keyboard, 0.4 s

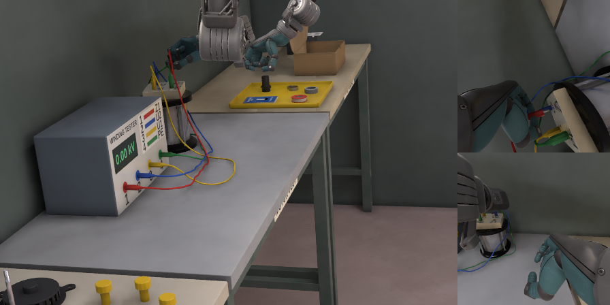R 43 479 2182, -26 88 -40, -83 0 55, 12, tips 17 28 106, 17 67 108, 6 43 74, -10 40 66. L -208 418 2081, -82 36 -43, 47 3 -88, 2, tips 18 -34 106, 18 -56 108, 6 -45 63, -10 -43 56. Base. Camera 1422, -3 31 95, 100 9 0

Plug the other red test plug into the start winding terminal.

R> x1 L> d2 f10 w1 i1 l3 x2
